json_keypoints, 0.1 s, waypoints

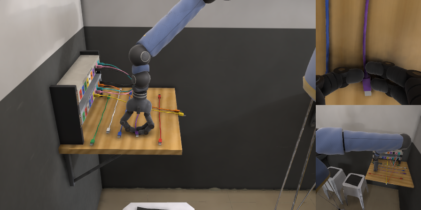R 688 -466 853, 8 2 -100, -100 -2 -9, 7, tips 0 -19 159, 15 4 160, -15 15 160. Base. Camera 593 594 1557, 0 -88 -47, -100 -1 1
{"arm": {"points": [677.4, -468.3, 972.7, 700.8, -465.6, 854.2, 674.4, -466.0, 852.0], "thumb": [0.0, -19.4, 158.7], "index": [15.2, 4.2, 160.1], "middle": [-15.2, 15.0, 159.9]}, "base": [0.0, 0.0, 0.000]}

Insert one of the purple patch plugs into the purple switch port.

{"arm": {"points": [677.2, -468.2, 972.4, 697.5, -465.6, 853.8, 677.6, -465.9, 852.1], "thumb": [0.0, -12.8, 156.7], "index": [15.2, 2.9, 158.2], "middle": [-15.2, 11.1, 158.9]}}
